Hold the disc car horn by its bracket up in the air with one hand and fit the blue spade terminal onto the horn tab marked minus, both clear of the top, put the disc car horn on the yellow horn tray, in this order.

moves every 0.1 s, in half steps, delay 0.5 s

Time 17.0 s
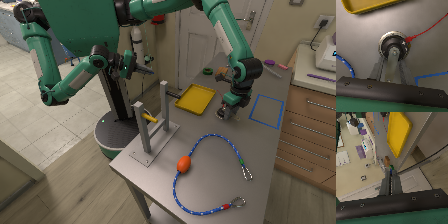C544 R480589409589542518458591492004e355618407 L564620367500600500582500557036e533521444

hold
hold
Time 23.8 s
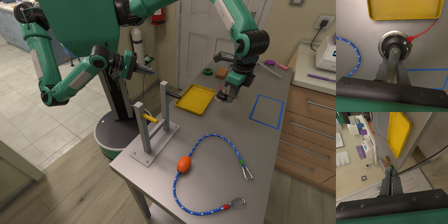C544 R480589409589542518459591492004e355618407 L560596372501600504565496576019e532507451

L412494570514428510500
L413502567512428511500
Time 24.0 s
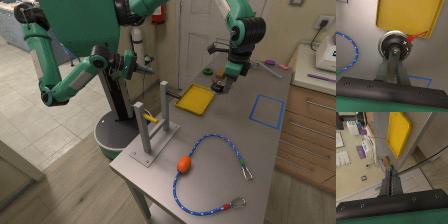C544 R480589409589542518459591492004e355618406 L554589377499600509544492589019e530500455

L411514566511428514500
L414522562510428515500
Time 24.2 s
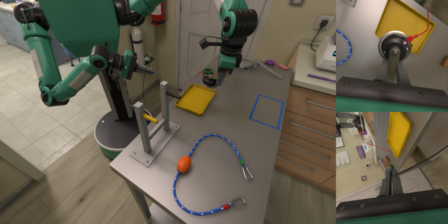C544 R480589409589542519459591492004e355618406 L547585384495599513520488597019e530496460

L415532561507426515500e505492553
L419538559505426516500e504494552
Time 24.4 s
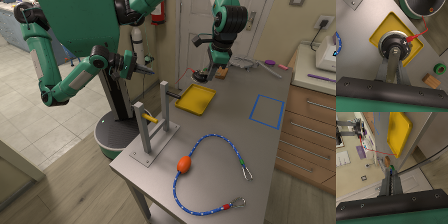C544 R480589409589542519459591492004e355618406 L538584391487598516494484598019e531494467

L419544556502432515500e504496547
L422544549500438514500e505498537
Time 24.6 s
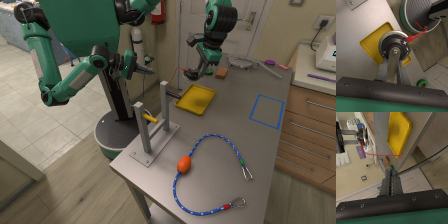C544 R480589409589542518458591492004e355618406 L529585398480597515470479593019e532491473

L426530537500454512500e498494520
L433510526500472507500
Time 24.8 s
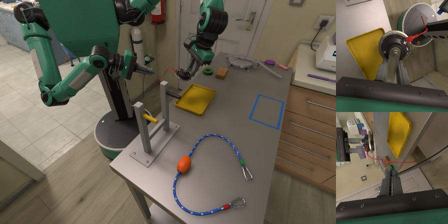C544 R480589409589542518459591492004e355618406 L521588404471595511448475581019e533490478

L448494512499488503500
L462488503
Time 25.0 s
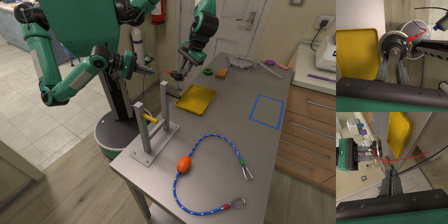C544 R480589409589542519459591492004e355618406 L513593410464593504429471564019e533489484

L479488501
hold
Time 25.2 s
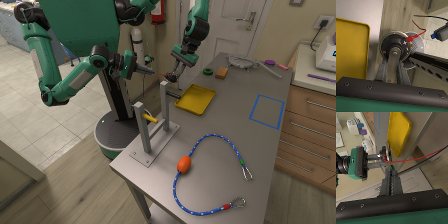C544 R480588409589542518459591492004e355618406 L505598415460592495419467548019e533488489

hold
hold
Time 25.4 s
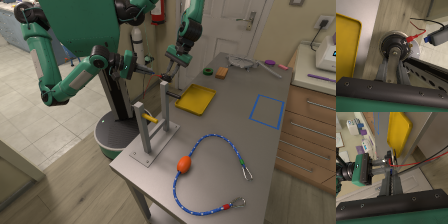C544 R480589409589542518458591492004e355618406 L498599417459591492416466542019e532486490

hold
R498498504
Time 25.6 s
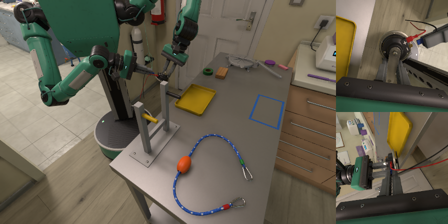C544 R480589409589542518459591492004e355618406 L495597417459591492416466541019e531485489

R499500506
R502500506
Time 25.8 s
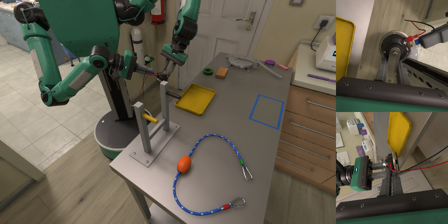C544 R480589409589542518458591492004e355618406 L495597417459591492416465541019e530484489

R502500503
hold
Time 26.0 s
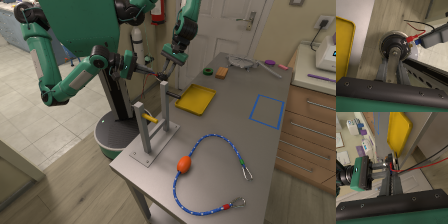C544 R480589409589542518458591492004e355618406 L495597417459591492416465541019e530485489

hold
R497498502
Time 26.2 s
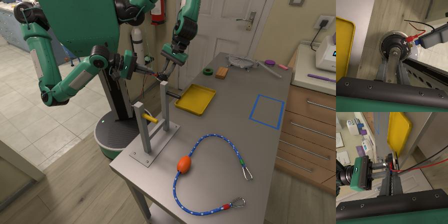C544 R480589409589542518458591492004e355618406 L495597417459591492416465541019e530485489

hold
hold
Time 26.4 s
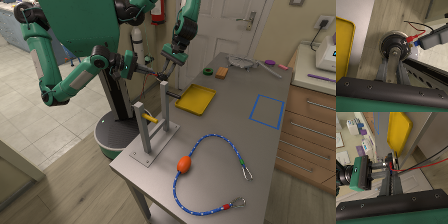C544 R480589409589542518459591492004e355618407 L495597417459591492416465541019e530485489

hold
R499500503
